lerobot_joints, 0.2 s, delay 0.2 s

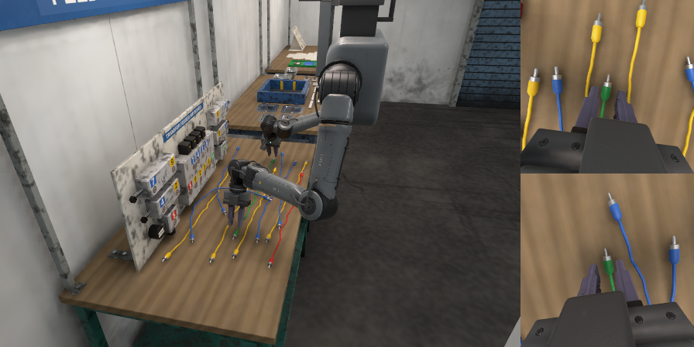R joints -6 32 -27 107 41 -100 84, 351 -363 59, -2 -37 -93, -100 6 0, 26. L joints 1 24 -33 105 6 -104 115, 376 249 59, 2 38 -93, 100 -4 0, 26. Torso joints 591. Base. Camera 36 1250 871, 20 -85 -49, -97 -22 -2
{"right_j1.pos": -6.5, "right_j2.pos": 32.2, "right_j3.pos": -27.4, "right_j4.pos": 106.7, "right_j5.pos": 40.8, "right_j6.pos": -100.3, "right_j7.pos": 83.9, "right_grip.pos": 27, "left_j1.pos": 0.6, "left_j2.pos": 24.1, "left_j3.pos": -33.2, "left_j4.pos": 105.0, "left_j5.pos": 6.2, "left_j6.pos": -103.6, "left_j7.pos": 114.9, "left_grip.pos": 28, "t1.pos": 591.5, "forward.pos": 0.0, "left.pos": 0.0, "turn_left.pos": 0.0}

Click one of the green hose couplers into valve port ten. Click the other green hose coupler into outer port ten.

{"right_j1.pos": -7.3, "right_j2.pos": 29.4, "right_j3.pos": -26.4, "right_j4.pos": 103.1, "right_j5.pos": 40.5, "right_j6.pos": -95.9, "right_j7.pos": 81.7, "right_grip.pos": 27, "left_j1.pos": 0.9, "left_j2.pos": 23.5, "left_j3.pos": -34.2, "left_j4.pos": 101.0, "left_j5.pos": 6.4, "left_j6.pos": -100.2, "left_j7.pos": 115.4, "left_grip.pos": 25, "t1.pos": 591.4, "forward.pos": -0.2, "left.pos": 0.0, "turn_left.pos": 0.0}
